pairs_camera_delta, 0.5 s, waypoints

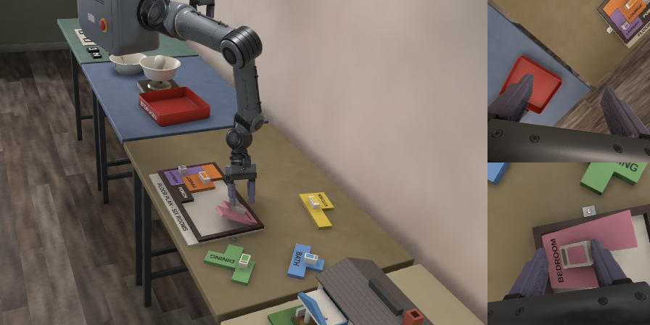R -5 128 1760, 5 100 6, -91 6 -42, 59. L -164 -538 2048, -7 90 43, -55 32 -77, 94. Base. Camera 1091, 9 -86 -51

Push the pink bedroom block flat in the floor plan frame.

R: position x=-7 y=+10 z=+3 rotation rx=+0.9 ry=+0.1 rz=-1.4 grip=-1 | L: position x=+0 y=+0 z=+0 | base forward=+0 left=+0 turn_left=+0.0
